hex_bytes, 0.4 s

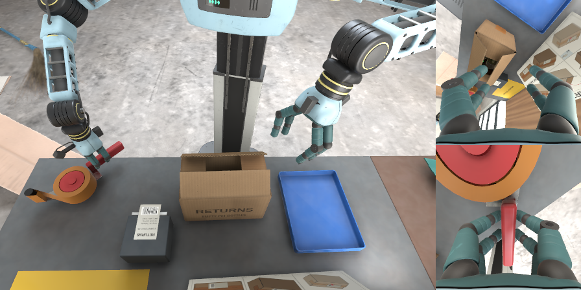R -393 672 455, 0 100 1, -75 0 66, 15, tips 19 -15 130, 19 16 131, -19 15 131, -19 -16 131. L 172 418 331, -29 94 -18, 51 0 -86, 67, tips 19 41 131, 19 -41 131, -19 -42 131, -19 42 131. Base. Camera 739, 1 79 61, 100 -1 0

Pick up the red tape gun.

77C87A388800800800FEC8008008008008008008008008008008008007FE7FD800800800800679800800800800800800800800800800800800800800800
